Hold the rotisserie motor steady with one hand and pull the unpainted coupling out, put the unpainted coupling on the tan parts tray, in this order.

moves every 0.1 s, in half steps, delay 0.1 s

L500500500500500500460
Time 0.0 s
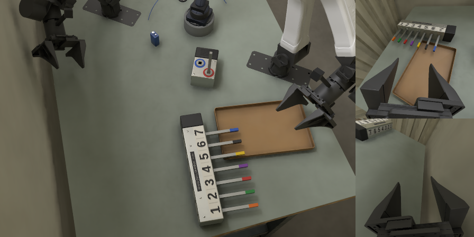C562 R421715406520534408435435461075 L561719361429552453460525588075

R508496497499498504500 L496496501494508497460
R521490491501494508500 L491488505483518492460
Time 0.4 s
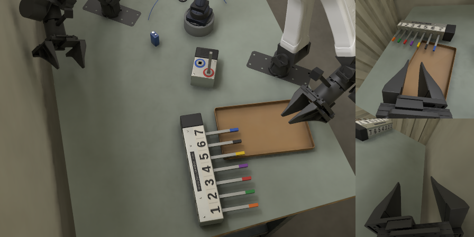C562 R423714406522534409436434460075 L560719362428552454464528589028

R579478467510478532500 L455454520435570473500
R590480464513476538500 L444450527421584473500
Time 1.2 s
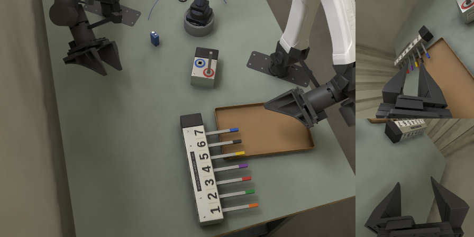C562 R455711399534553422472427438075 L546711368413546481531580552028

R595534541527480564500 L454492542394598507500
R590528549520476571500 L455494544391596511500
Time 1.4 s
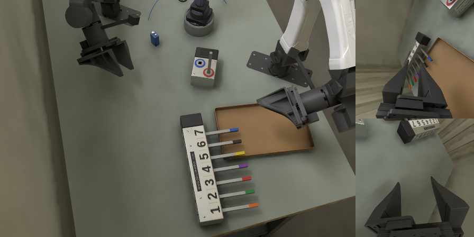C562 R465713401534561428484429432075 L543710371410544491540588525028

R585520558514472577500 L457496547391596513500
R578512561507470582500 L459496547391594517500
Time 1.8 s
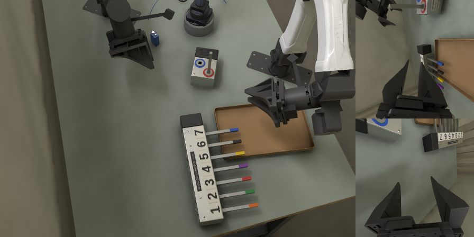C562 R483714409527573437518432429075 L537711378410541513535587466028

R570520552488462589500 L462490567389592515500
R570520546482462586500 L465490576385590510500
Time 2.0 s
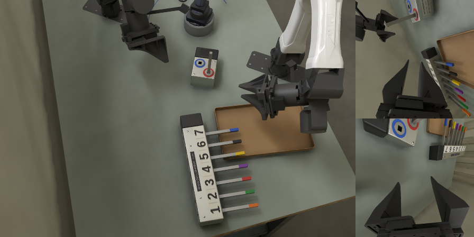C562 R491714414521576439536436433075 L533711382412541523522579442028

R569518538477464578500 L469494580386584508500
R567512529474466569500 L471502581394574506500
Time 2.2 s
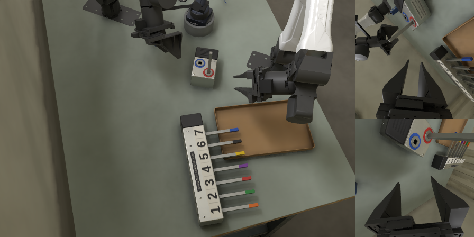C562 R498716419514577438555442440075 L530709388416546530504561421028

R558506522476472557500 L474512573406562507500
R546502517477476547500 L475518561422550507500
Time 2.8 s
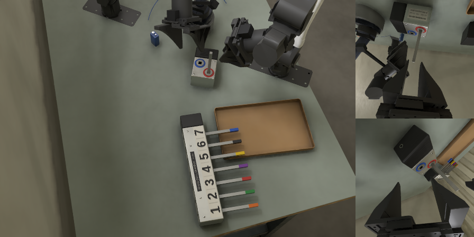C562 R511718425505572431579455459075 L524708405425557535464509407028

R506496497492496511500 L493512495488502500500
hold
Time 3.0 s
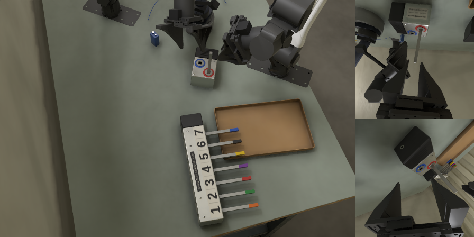C562 R512719425504571430581456461075 L523709405426557534461504408028

L499512496
hold
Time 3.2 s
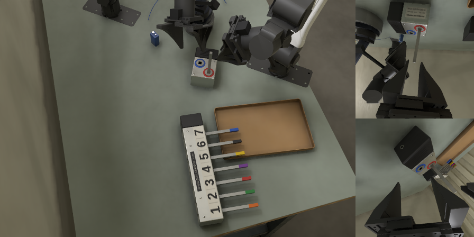C562 R512718425504571430581457461075 L523709404425557533461503408028

hold
R508496497497496508500 L500512500499498496500
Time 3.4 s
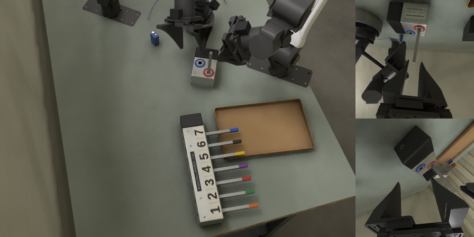C562 R512718425504571429581457461075 L523709404425558533461502408028

R514500498495494509500 L500514502499496496500
R526506500494490515500 L498518502499494494500
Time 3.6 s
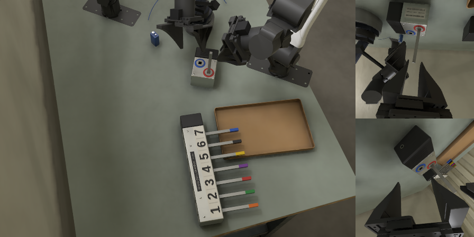C562 R512718425504571429582457461075 L523709404425558533461502408028

R538512503491486521500 L496524501497492494500
R548518505489482525500 L496528501497488492500
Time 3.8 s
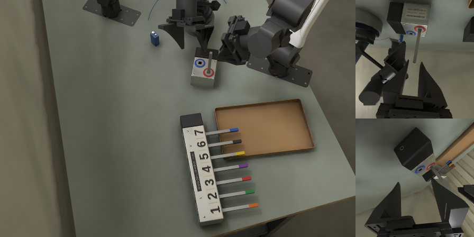C562 R513719425503570429583459463075 L523710405426558533462503408028

R554518505488480529500 L492532499495486489500
R550520503488480529500 L490534497495484489500
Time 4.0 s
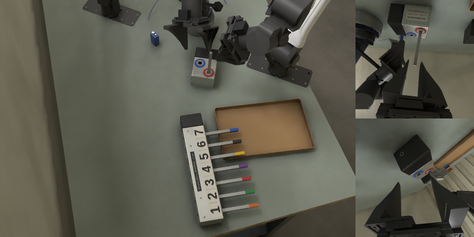C562 R517721426503570428587463467075 L522711406426559532463503407028

R541518498489484525500 L486536496493484489500
R531516494491486521500 L485536494493482489500
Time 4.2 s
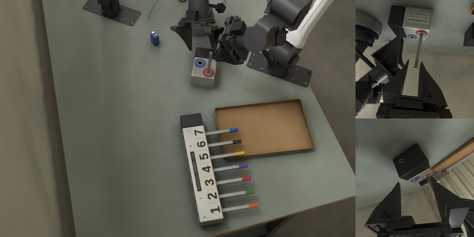C562 R521723427502569427590467472075 L522713406427561530464503407028

R523512493491490519500 L483534494
R521510491493490519500 L479530491495484495500
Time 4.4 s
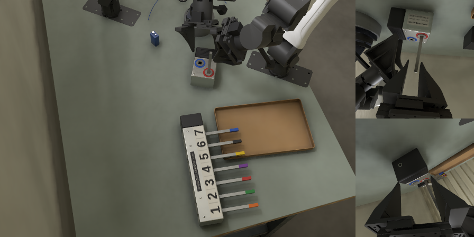C562 R522724427501568427592471475075 L521715407428563528466503406028

R521510493495490520500 L477528491494486497500
R515516496497490524500 L477526493
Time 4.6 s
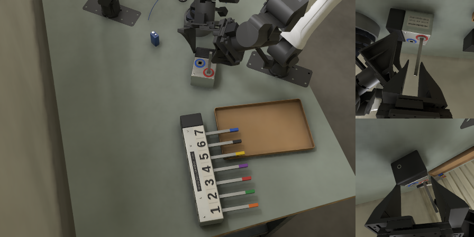C562 R523725427500568426594474476075 L520717407428564526468503405028

R512522498498492526500 L477524495494492501500
R510526499498492528500 L478520495495492503500
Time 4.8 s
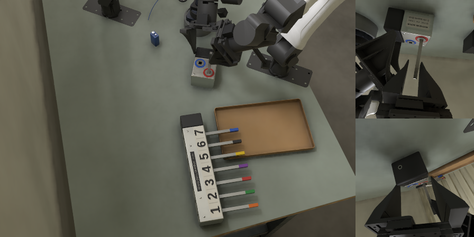C562 R524726426498568426595479478075 L519718407428565525469503405028

R508532501498492530500 L480518495495492503500
R506532503498494528500 L484516496
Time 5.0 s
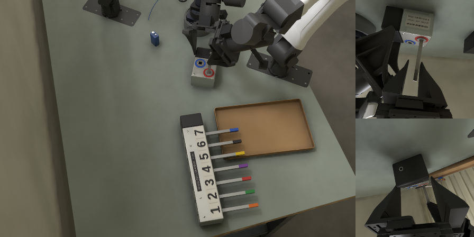C562 R524728426495568426597485479075 L517719407427564524470502405028

R504528503498494526500 L486512496
R502520500499496522500
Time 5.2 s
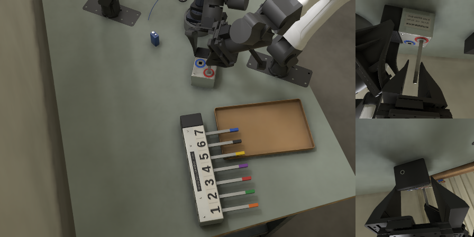C562 R524731427491567427598492481075 L516720407427564523471501404028

R500508500498496516500
R500502498
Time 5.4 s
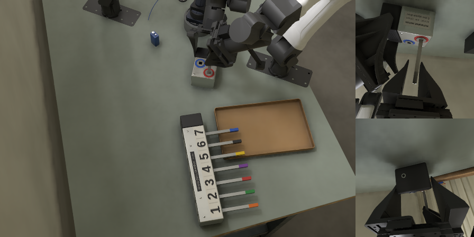C562 R524732427490568427598494481075 L516720407426564522472500404028

hold
R502500498497496508460 L500510500500498500472
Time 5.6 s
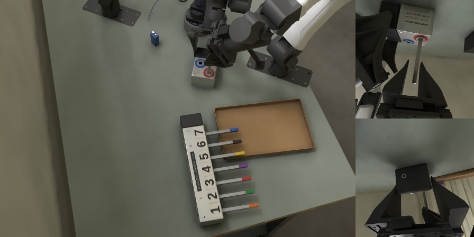C562 R524732427489567427598496481075 L515720407426564521472500404028

R502500498497496506460 L501510496
R504500499497498506460 L499510492
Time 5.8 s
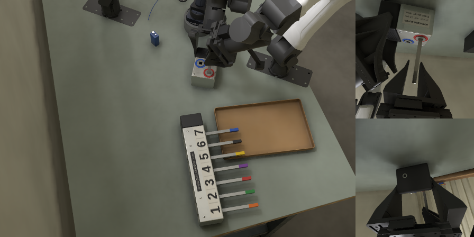C562 R524732427489567427598496481070 L515720407426563521472500404015

R496522516509496507490 L499506494
R482554540529496512490 L499502496502502500500
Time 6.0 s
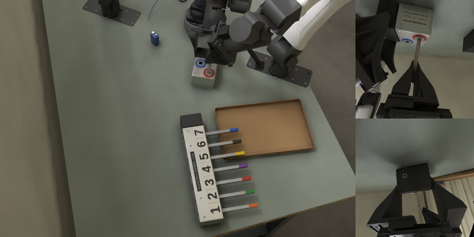C562 R524732427489567427598496481070 L515720406426564520473499404007

R469582564544496518490 L493490495499504504500
R454606586559496524500 L485474494497504510500
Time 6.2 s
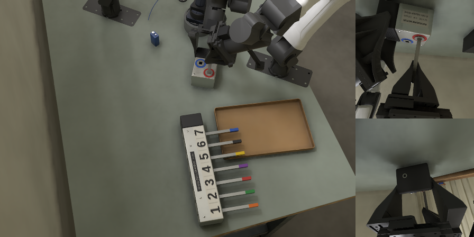C562 R524733427489568427598496482070 L515720406425563521474500404007

R447614594565496529500 L477456493494506517500
R447612594 L473440492493506523500
L469424492490506527500
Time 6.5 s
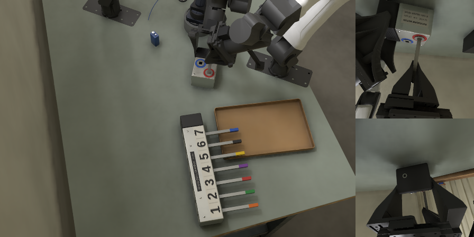C562 R524733428490569428598496482070 L515720406425563521473501404007

R447610592563496529500 L465408491490506529500
R447610592 L465396489488506531500
L465390491
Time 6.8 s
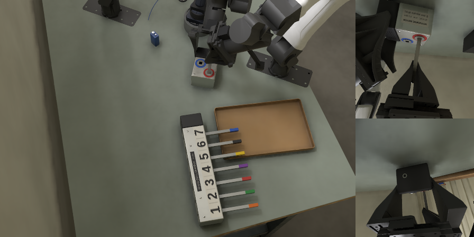C562 R524733428490569429598496482070 L515719406425563521473501404007

L467390489488506529500
L471400492490506525500
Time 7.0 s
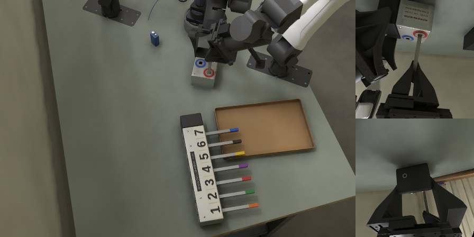C562 R524734428490570429598496482070 L515716406425562521473500404007

L477414491491506519500
L491438495497504508500
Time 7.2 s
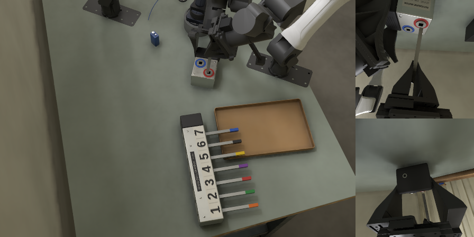C562 R524734428490570429598496482070 L514710406422559520473497404007

R457594577549496525500 L502460498500502498500
R470568554534496519500 L510472501503502492500
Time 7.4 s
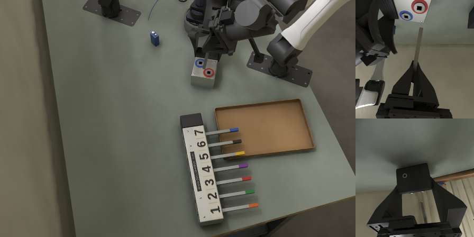C562 R524734428490570429598496482070 L512705405420557520472494404007

R483540532519498511500 L510478503
R495510509503500505500 L510482503503502494500
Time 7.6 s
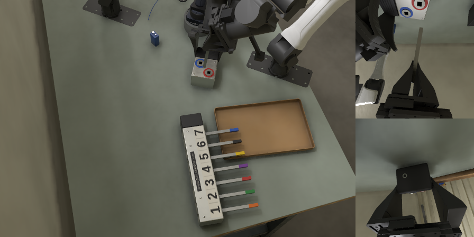C562 R524733428489570429598496481070 L512703405421558520472495404007

R498500502498500502500
R500500502498500502500
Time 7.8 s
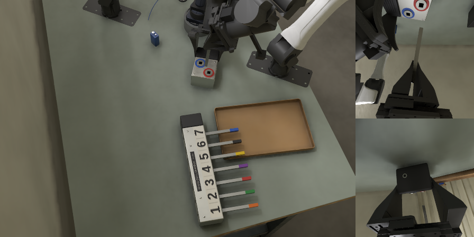C562 R524733428489569429598496481070 L513703405422559521472496404007

hold
hold
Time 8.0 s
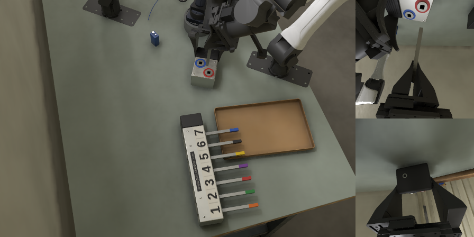C562 R524733427489568428598496481070 L514703405423560521472498404007

R499504506500498500510 L499484494498500502500
L509484481493498495500
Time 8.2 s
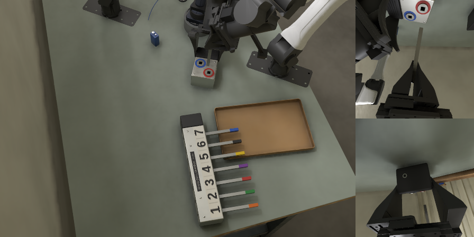C562 R524733427489568428598496481070 L514703406423561522472498404007

L519488464488498484500
L536496444478496469500
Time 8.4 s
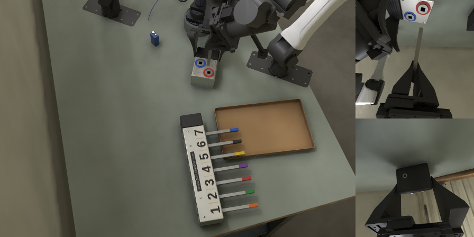C562 R524732427489568428598496481075 L514703406424561522472499404007

R499500504 L555506427470496455500
R498482502496498499500 L572524417460498442500
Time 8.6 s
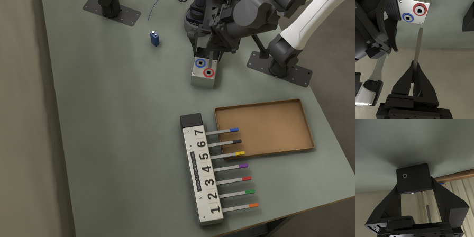C562 R524733427489568428598496481075 L515703403426564519473498404007

R494460497490496497500 L591538412451502431500
R493442495489496494500 L602546407444504424500
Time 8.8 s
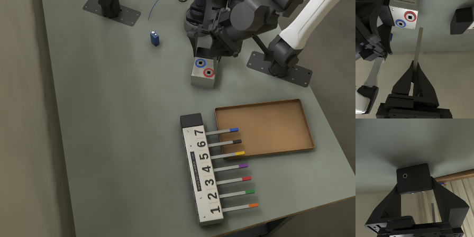C562 R524733427489568428598496481075 L519704396435575512474493404007

R491422495485494490500 L608548404441506419500
R489406492482494487500 L611540400437508417500
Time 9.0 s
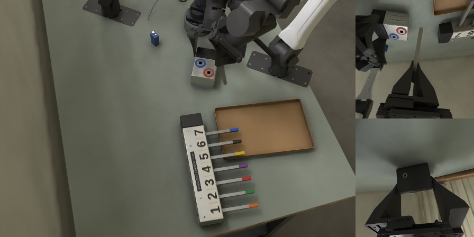C562 R524732427489568427598495481075 L523707393445583506472489405007

R483400490480498483500 L611532400435512416500
R478406485480504481500 L612528407435516414500
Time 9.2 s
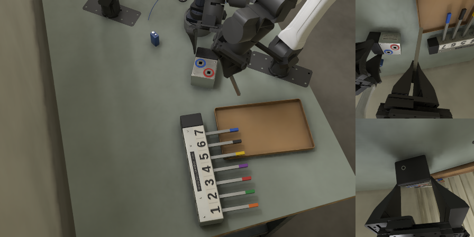C562 R523724427493566425598490482075 L531711385464593493468481407007

R471416476483512475500 L615530415440518411500
R454426465490520470500 L624536424444522405500
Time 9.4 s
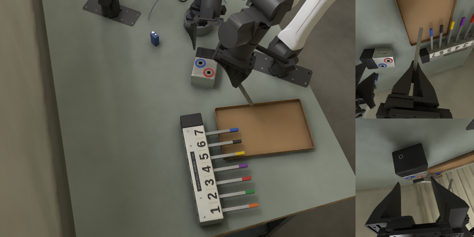C562 R523720426495564423597486482075 L535712380475595483464475410007

R440432455497528463500 L623538428453524403500
R421438445504536456500 L613548441466530408500
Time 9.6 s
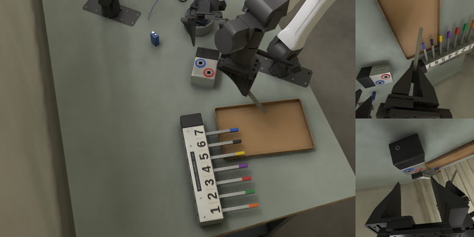C562 R520713424497562421596479480075 L545717375498596471453473416007

R415444446509538449500 L595560453483534417500
R419454458513536447500 L567568465499534437500
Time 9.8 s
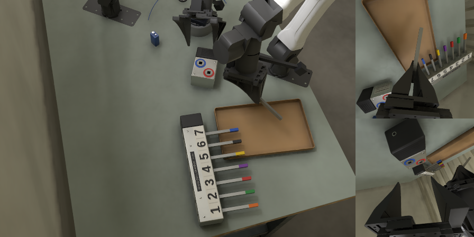C562 R516710421495561421593474473075 L551720373512593466446477419007

R429466474515532450500 L544568476510530455500
R445478486517526454500 L523558481512524471500
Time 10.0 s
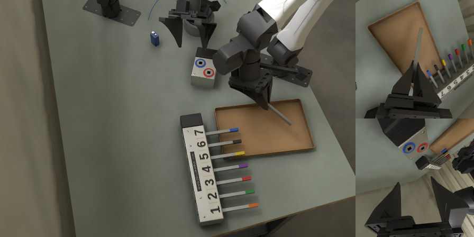C562 R508706416494563423586464464075 L558725371526590465437488423007

R458488494516520460500 L508546487510518483500
R472496500514514470500 L503534490508514489500
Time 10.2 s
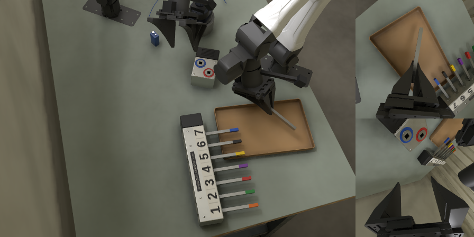C562 R503703413495565424579457457075 L561730371533589467433497426007

R481500503511508477500
R491500505506504483500 L503514494
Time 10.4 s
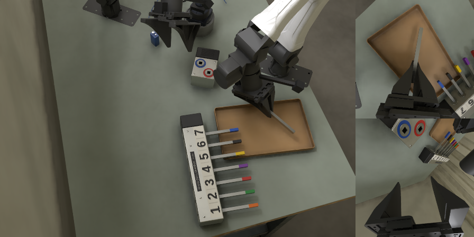C562 R499702412496568427573452451075 L561733370534589468430502429007

hold
hold
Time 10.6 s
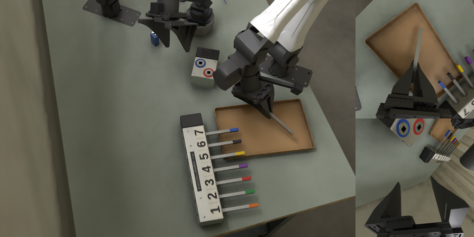C562 R499702413497569428572451450075 L560733370534589468429502430007

hold
L515516494503502492500
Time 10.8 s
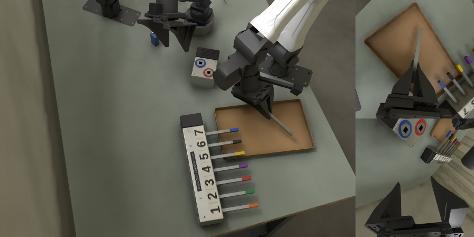C562 R499703413498570429571451450075 L560733370534589468429502430007

L523524491504504488500
L532536490506506485500
